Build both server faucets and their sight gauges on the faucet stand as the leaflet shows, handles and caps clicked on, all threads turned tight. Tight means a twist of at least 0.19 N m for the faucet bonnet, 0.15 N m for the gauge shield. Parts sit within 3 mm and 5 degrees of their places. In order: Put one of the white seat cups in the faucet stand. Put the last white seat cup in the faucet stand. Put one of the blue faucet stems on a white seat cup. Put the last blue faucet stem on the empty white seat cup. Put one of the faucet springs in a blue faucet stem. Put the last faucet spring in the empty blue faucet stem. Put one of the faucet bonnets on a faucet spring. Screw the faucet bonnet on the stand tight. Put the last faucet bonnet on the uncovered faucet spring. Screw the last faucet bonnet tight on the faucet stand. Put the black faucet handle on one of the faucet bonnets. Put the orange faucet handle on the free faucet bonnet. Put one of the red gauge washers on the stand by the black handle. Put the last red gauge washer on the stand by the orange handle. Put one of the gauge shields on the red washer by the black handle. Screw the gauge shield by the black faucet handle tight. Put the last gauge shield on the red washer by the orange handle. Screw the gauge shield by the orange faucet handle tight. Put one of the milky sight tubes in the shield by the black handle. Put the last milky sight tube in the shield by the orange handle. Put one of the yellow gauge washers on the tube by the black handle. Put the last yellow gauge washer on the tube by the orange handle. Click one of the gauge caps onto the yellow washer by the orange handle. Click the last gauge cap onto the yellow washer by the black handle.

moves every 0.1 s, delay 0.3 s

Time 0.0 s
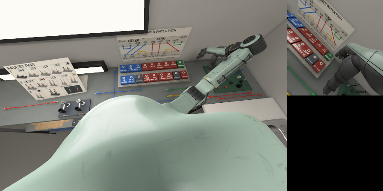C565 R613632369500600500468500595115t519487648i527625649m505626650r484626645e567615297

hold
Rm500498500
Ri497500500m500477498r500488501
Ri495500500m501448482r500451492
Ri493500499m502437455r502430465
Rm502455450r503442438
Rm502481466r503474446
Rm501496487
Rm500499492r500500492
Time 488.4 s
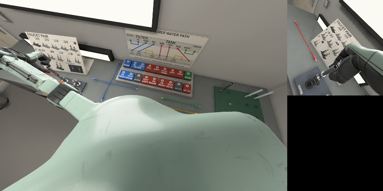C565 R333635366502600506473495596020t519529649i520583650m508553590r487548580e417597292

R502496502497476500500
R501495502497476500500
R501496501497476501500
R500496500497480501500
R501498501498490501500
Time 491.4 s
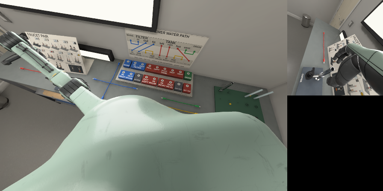C565 R333630366500600500427500568064t519513649i530599650m508594650r487548580e424601301

R500502500t500510500i500489500m500495500
R500502500t500510500i500489500m500495500
R500502500t500510500i500493500
R500502500t500504500i500495500
R501503500t500500499
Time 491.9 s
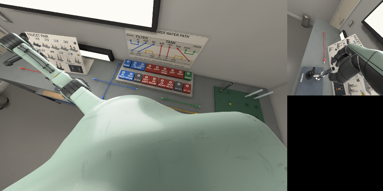C565 R333632366500600500427500568034t519528649i530583650m508579650r487548580e424601300

R501503500t500505499i500496499m500497499r500500499
R500502500t500502500i500499500m500499500r500500499
R500502500r500501500
R500503500i500501500m500501500r500500501
R500503500
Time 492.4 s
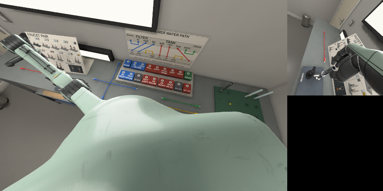C565 R333633366500600500427500568019t520536648i530575650m508575650r487548580e425602300

R500502500
R501502500
R501503499
R500503500
R500502500
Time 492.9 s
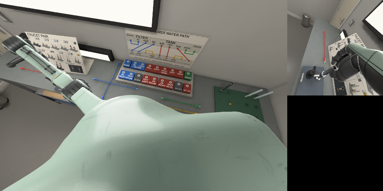C565 R333635366500600500427500568020t519536649i530576650m508576650r487548580e425602300

R500502500
R500502500
R500502500
hold
Rt500504500i500497500m500497500
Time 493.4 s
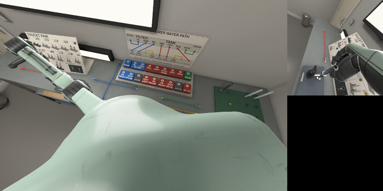C565 R333636366500600500427500568020t519536649i530576650m508576650r487548580e425603300

Rt500505500i500495500m500496500
Rt500505500i500495500m500496500
Rt500505500i500495500m500495500
Rt500499500i500495500m500496500
Rt500504498i500498499m500499499r500500499
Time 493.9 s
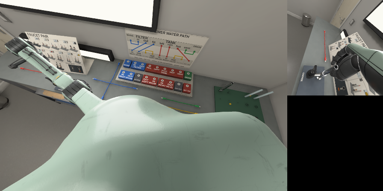C565 R333637366500600500427500568014t520540649i530572650m508573650r487548580e425604300

Rt501515495i499494497m500495497r500500497
Rt503526491i498490496m500491495r500500496
Rt503528489i498488495m499488494r500500496
Rr500500496
Rt503526490r500500497
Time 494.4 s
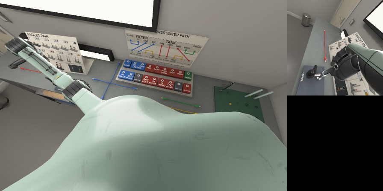C565 R333637366500600500427500568009t519542648i531569649m508570649r487548578e425603300

Rr500500497
Rr500501497
hold
Rr500501497
R499499501499503500500
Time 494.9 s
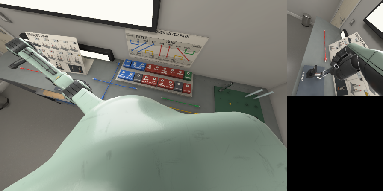C565 R333637366500600500426500568006t519543648i531567649m507570649r487548573e425604300

R499498502499510500500i497489496r500501497
R499498502500515500500
R499498502501516500500
R499498502501517500500t506526490r500501499
R499498502500517500500
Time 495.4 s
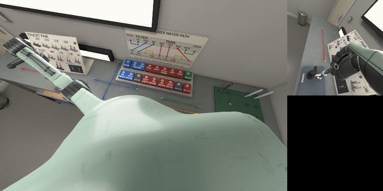C565 R333637366500600499433501574006t518543648i531567649m507570649r486550568e424603299

R500498502500517500500
R500498502501517500500
R500499502501517500500t509527489
R500498502500517500500
R501498502500517500500
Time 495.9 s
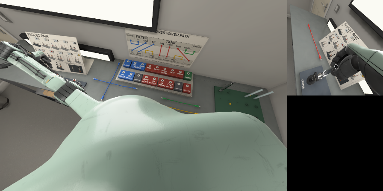C565 R333637366500600499459501591006t516543648i530566649m507570649r486551567e420600296

R501498502501517500500
R501498502501516500500t510526490i498493497m500485494
R501498502500514500500
R501499502500513500500
R502499502500510500500
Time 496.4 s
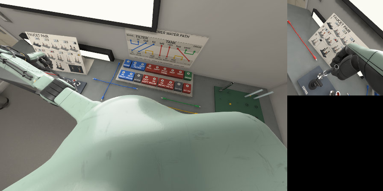C565 R332637366500600500489500599006t515543648i530564648m507572649r486551567e416591294

Rt513527489m498484492
hold
hold
R501499501500500500500
hold
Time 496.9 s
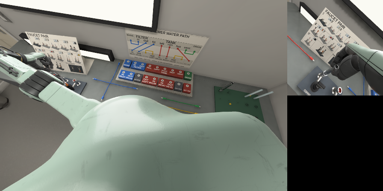C565 R332637366500600500504500600006t515543648i530564648m507572650r486551567e412578294

hold
Rt504524491m501484493
Rt503519493i499495498m501487494
Rt496503499i500499500m500495498
R502499500t494496501i500501500m499500500
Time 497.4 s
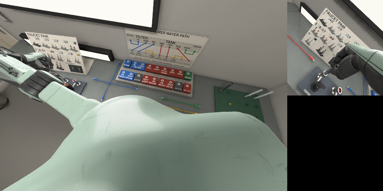C565 R332637365500600500503500600002t525547647i530564648m506572649r486551567e411578294

Rt495495500i500502500m499501500
Rt495497500i500502500
Rt497498500i500502500m500501499
Rt498497500i500503500m500502499
Rt498496500i500505500m500504500
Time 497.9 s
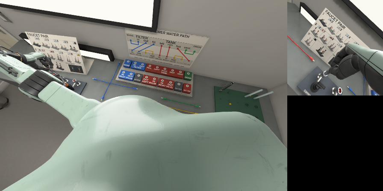C565 R332637366499600500504500600006t525544647i530565648m506573650r486551567e411578294

Rt498496500
Rt499498500i500503500m500501500
Rm500499500r500499501
Rt499499500i500503501m501498500r500498506
Rt498498501i501503502
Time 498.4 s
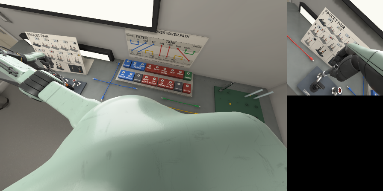C565 R332637366500600500504500600016t522539648i530570648m506577649r486551567e411578294

Ri501503501r500499507
Ri500502501m501500501r500499507
Rt499498500i500503500m501502500
Rt499496500i500505500m501504500r500500503
Rr500500502
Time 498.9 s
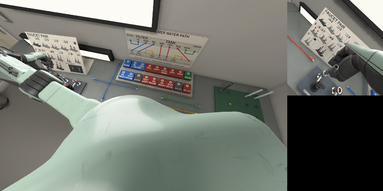C565 R332637366500600500504500600019t520537648i531574650m507575649r487549575e411578294

Rr500500501
hold
R501496501500497500500
R501491501500493500500
R501486501500491500500
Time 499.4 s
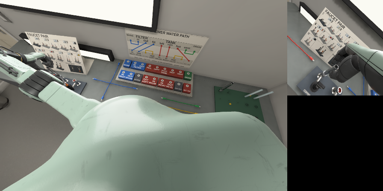C565 R332637366500600500504500600027t519533648i531580650m508579650r487548580e411578294

R501483501500491500500
R501485500500491500500
R500489500500491500500
R500494500500494500500
R500498500
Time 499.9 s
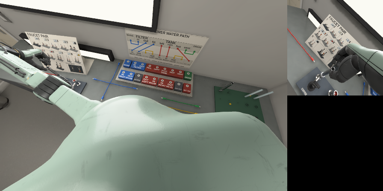C565 R333630366500600500490500599027t519533648i531580650m508580650r487548580e414587294

hold
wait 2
Rt500496501i500506502m499497498
Rt500483503i497520504m498483485
Rt500467502i496534502m498475466
Rt500462498i493535497m500478454
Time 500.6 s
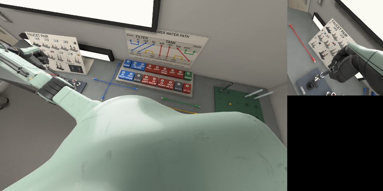C565 R333628366500600500483500599028t519533648i531580650m508579650r487548580e415589295

Rt500471496i493523495m501493461
Ri493511496m501499477
Rm501500491
Rm500499496
hold
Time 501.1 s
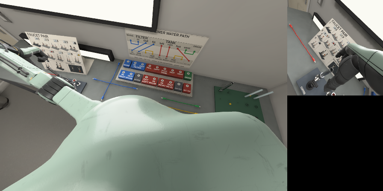C565 R333628366500600500483500599079t519490648i523623650m507553596r487548580e415589295

Rm500500499
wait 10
R512496501t500507502i500497501
R524493502501501500500t500510501i500494501
R533496504502501500500t500512501i500491501
R538498504502501500500t500511500i500490500
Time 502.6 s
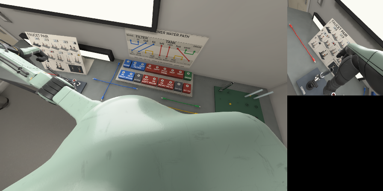C565 R333628366500600500483500599081t519487647i520623649m508552590r487548580e415589295

R541499504502501500500t500510500i500490500
R545498505502501500500t500510500i500490500
R550498506502501499500t500511500i500490500
R554499506503502499500t500510500i500491500
R560498506503502500500t500510500i500491500
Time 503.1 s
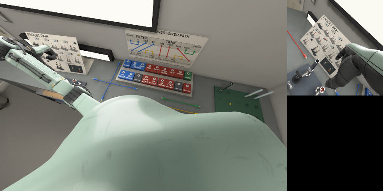C565 R352625368498600504484496599056t519505649i520607650m508552590r487548580e424608294

R565498506503502500500t500509500i500490500
R570498507503502499500t500509500i500489500
R575498508504502499500t500509500i500489500
R577498508504502499500t500510500i500494500
R578498507504502499500t500503500i500494500
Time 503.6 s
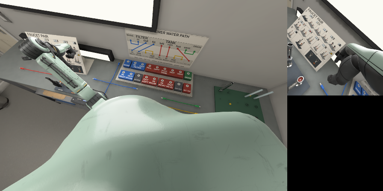C565 R384624371497599511487489599032t519520649i520592651m508552590r487548580e440627294

R579498506504502500500t500504500
R579498505504502500500t501504499i501492499m500500499
R579498504504503499500t500502500i500499500m500501500
R578498504503503499500t500501500i500501500m500501500
R575499503502502499500m500500501
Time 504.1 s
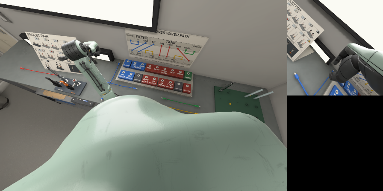C565 R427623374497598519491481598018t519530649i520581651m508552590r487548580e463641294

R573499503501502499500
R570499502500503500500
R568499502500503500500
R567500501500503499500
R567499500500503499500
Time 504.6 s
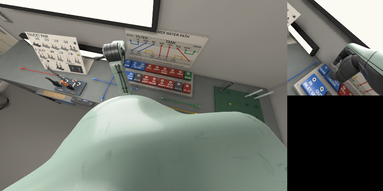C565 R468622376498597524495476597016t520532649i520581650m508553590r487548580e484648293

R567499499
R567500499500503499500
R567500499
R567500497499503500500
R568501495499503500500
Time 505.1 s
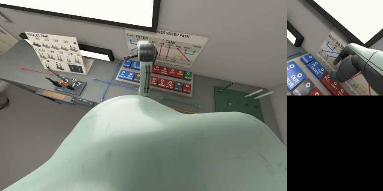C565 R506622375499597524499476597016t520532649i520581650m508553590r487548580e504649293

R571502494500503499500
R575503493500503499500
R576504490500503499500
R576504488499503500500
R575505487498503500500
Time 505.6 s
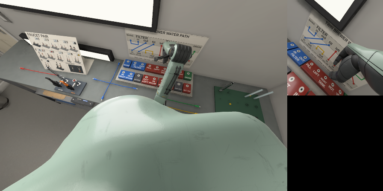C565 R544622373500597524504476597016t520532649i520581650m508553590r487548580e523647291

R574506486497503499500
R574507484495503499500
R574507482495503500500
R573508480495503500500
R572509478495502499500
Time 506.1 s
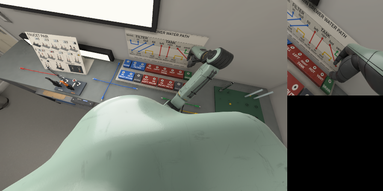C565 R586625365501598520508480598016t520532649i520581650m508553590r487548580e544641287

R570510477495502499500
R568510477495503499500
R564509479495503499500
R557508481495502499500
R551508483496502499500
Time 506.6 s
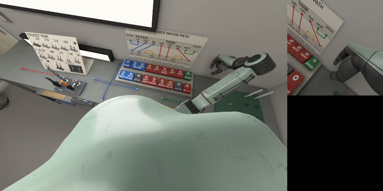C565 R626630352500599510512490599016t520532649i520581650m508553590r487548580e564628283

R546507485497502499500
R542506486497502499500
R536507488497502499500
R528509492497501499500
R516513497
